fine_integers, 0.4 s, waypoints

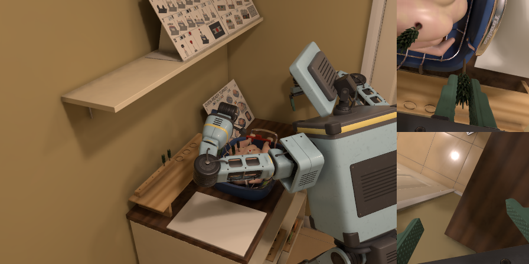R 593 -204 226, -27 -10 -96, 21 96 -16, 110. L 369 416 243, 16 13 -98, -63 78 1, 16. Base. Camera -855 936 1097, 82 -29 -49, -36 -93 -7
59269,-20363,22644,-3403,-28528,1868,10994,36945,41607,24285,-9798,27799,1102,1575,0,0,0

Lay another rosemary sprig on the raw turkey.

59261,-20372,22560,-3402,-28523,1870,10994,34474,31474,25513,-9830,27909,1071,1407,-8,-7,-1
